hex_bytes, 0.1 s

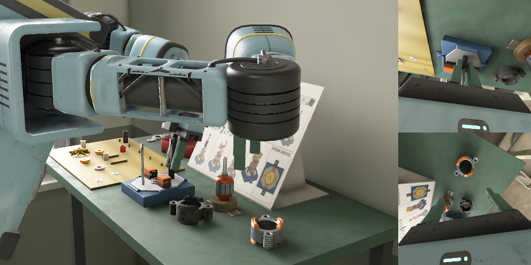R 95 340 1020, 0 100 0, -37 0 -93, 94. L -61 440 1252, -26 95 -18, 55 -1 -83, 14. Base. Camera 500, 0 28 96, 100 0 0

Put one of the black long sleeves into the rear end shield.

80080080080080080024A800800807800800800E9F800800800
